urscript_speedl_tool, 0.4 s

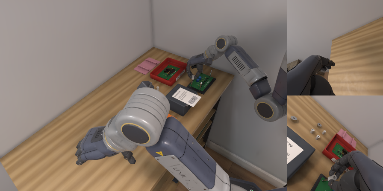R 207 613 728, 0 100 -1, -82 1 58, 5, tips 15 36 124, 24 55 125, 6 56 125, -10 43 56, -22 42 51. L -123 420 212, 0 100 0, 96 0 -27, 96, tips 15 12 123, 21 -106 124, 4 -106 125, -13 -107 122, -28 -104 102. Base. Camera 697, -6 71 70, 100 9 0

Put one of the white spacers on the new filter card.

speedl(in_tool([-0.002, 0.000, 0.010, 0.01, 0.00, 0.17]), a=5) # right
rq_move(255) # right
set_thumb([0.000, 0.000, 0.000]) # right
set_index([0.000, 0.000, 0.000]) # right
set_middle([0.000, 0.000, 0.000]) # right
set_ring([0.000, 0.000, 0.000]) # right
set_little([0.000, 0.000, 0.000]) # right
speedl(in_tool([0.000, 0.000, 0.000, 0.00, 0.00, 0.00]), a=5) # left
rq_move(0) # left
set_thumb([0.000, 0.000, 0.000]) # left
set_index([0.000, 0.000, 0.000]) # left
set_middle([0.000, 0.000, 0.000]) # left
set_ring([0.000, 0.000, 0.000]) # left
set_little([0.000, 0.000, 0.000]) # left
set_base([0.000, 0.000, 0.000])
